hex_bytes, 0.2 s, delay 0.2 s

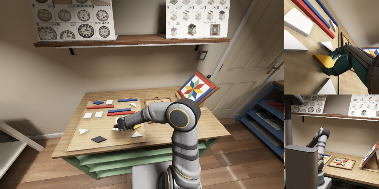R -52 621 383, 14 99 -4, 28 0 96, 35, tips 13 16 104, 20 64 105, 6 64 105. Base. Camera 645, 0 64 77, 100 0 0

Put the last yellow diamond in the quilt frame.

7EE805787800800800BEF800800800800800800800800800800800800
